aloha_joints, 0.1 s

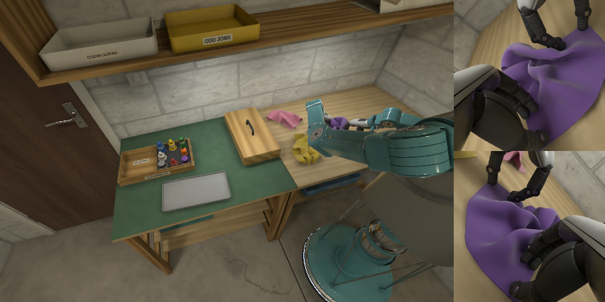R joints 23 24 -46 103 6 -69 42, 457 -113 816, 0 0 -100, 99 16 0, 28, tips 15 25 124, 21 68 125, 4 68 125. L joints 51 3 -47 48 62 -57 -51, 547 6 817, 0 0 -100, -31 95 0, 28, tips 15 -25 124, 21 -69 126, 4 -69 125. Torso joints 361. Base. Camera -122 687 1609, 65 -14 -75, -28 -96 -6
[0.898, 0.052, -0.813, 0.834, 1.082, -1.002, -0.897, 0.29, 0.015, -0.025, 0.124, 0.021, -0.069, 0.126, 0.004, -0.069, 0.125, 0.402, 0.411, -0.804, 1.801, 0.100, -1.211, 0.727, 0.29, 0.015, 0.025, 0.124, 0.021, 0.068, 0.125, 0.004, 0.068, 0.125, 0.361, 0.000, 0.000, 0.000]

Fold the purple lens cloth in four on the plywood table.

[0.898, 0.051, -0.813, 0.830, 1.082, -1.000, -0.900, 0.29, 0.015, -0.026, 0.124, 0.021, -0.068, 0.126, 0.004, -0.069, 0.125, 0.402, 0.411, -0.804, 1.801, 0.100, -1.211, 0.727, 0.29, 0.015, 0.025, 0.124, 0.021, 0.068, 0.125, 0.004, 0.069, 0.125, 0.361, 0.000, 0.000, 0.000]
